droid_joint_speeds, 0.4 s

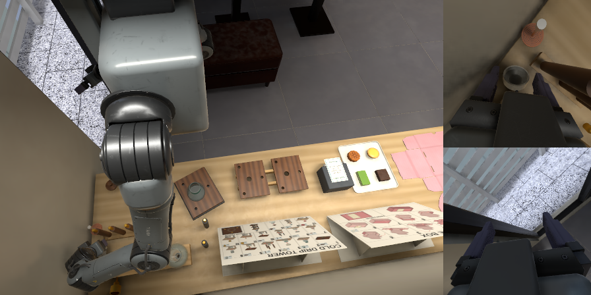R joints -32 13 6 116 2 -35 44, 405 -367 272, 76 -16 -63, -45 -83 -33, 94. L joints 5 23 -9 59 -46 -34 -15, 422 303 60, 20 -27 -94, -87 -49 -4, 66. Torso joints 682. Base. Camera -71 444 1164, -7 -42 -90, -99 15 0

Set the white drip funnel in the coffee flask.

[0.00, 0.00, 0.00, 0.00, 0.00, 0.00, 0.00, 0.00, 0.11, -0.05, -0.08, -0.31, 0.13, 0.14, -0.17, 0.30, 0.000, 0.000, 0.000, 0.000]
